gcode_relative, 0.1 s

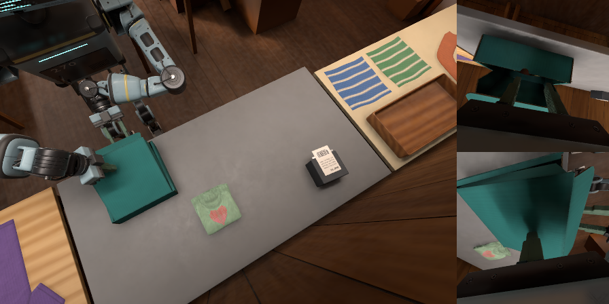R 594 -37 183, -1 35 -94, -100 0 1, 0. L 454 11 107, 85 -2 -53, 1 100 -2, 49. Base. Camera 971 198 956, -28 19 -94, 49 87 2

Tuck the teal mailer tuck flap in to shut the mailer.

T1 G91 G1 X-0.6 Y-0.2 Z-2.0 A0.2 B-0.3 C0.0 S1.6
T2 G91 G1 X1.0 Y-0.2 Z0.5
